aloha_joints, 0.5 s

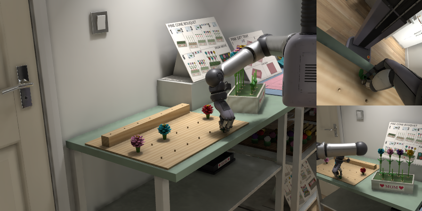R joints 85 68 73 122 -84 -72 -90, 340 -178 783, 24 -20 -95, -74 60 -31, 0, tips 12 30 104, 13 49 105, 6 36 57, -8 34 51. Torso joints 719. Base. Camera 102 1307 1311, 31 -91 -27, -95 -31 -5
[1.489, 1.179, 1.273, 2.129, -1.460, -1.260, -1.577, 0.00, 0.012, 0.030, 0.104, 0.013, 0.049, 0.105, 0.006, 0.036, 0.057, -0.008, 0.034, 0.051, 0.719, 0.000, 0.000, 0.000]

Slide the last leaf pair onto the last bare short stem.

[1.524, 1.198, 1.289, 2.150, -1.429, -1.293, -1.565, 0.00, 0.013, 0.039, 0.101, 0.014, 0.040, 0.102, 0.006, 0.036, 0.054, -0.008, 0.034, 0.048, 0.720, 0.000, 0.000, 0.000]
